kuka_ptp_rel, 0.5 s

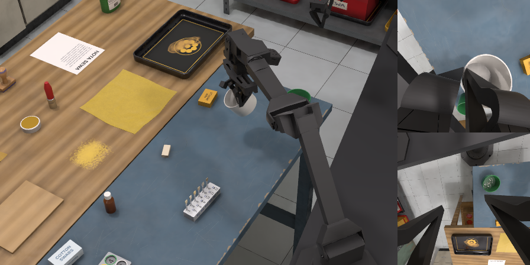R joints 50 8 77 -2 99 47, 311 -178 276, -1 -6 -100, -4 100 -6, 66. L joints 43 43 44 0 99 -91, 443 109 156, -8 6 -100, 71 -70 -10, 4. Camera -65 1333 1377, 33 -62 -71, -91 -42 -6

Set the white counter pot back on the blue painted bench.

L: PTP_REL {A1 3.80, A2 10.68, A3 -6.87, A4 -20.42, A5 -1.83, A6 1.27}
L: GRIP(0.0)
